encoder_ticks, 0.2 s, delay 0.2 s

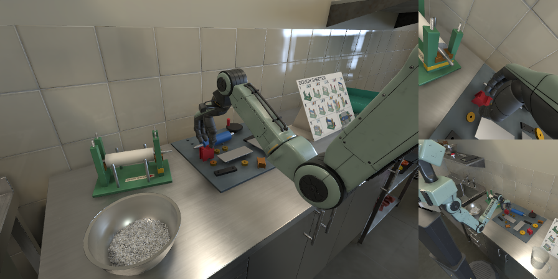R joints 16 17 107 -2 -88 1, 636 -155 102, -3 -2 -100, 95 -31 -2, 41, tips 19 26 149, 27 86 150, 5 86 150, -16 87 146. Torso joints 750. Base. Camera 209 378 448, 55 -71 -45, -79 -61 -2
2235,2238,3266,2022,1048,2056,41,19,26,149,27,86,150,5,86,150,-16,87,146,750,0,0,2048

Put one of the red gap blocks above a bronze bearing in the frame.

2241,2251,3221,2022,1092,2087,41,20,26,149,27,86,150,5,86,150,-16,88,146,750,0,0,2048
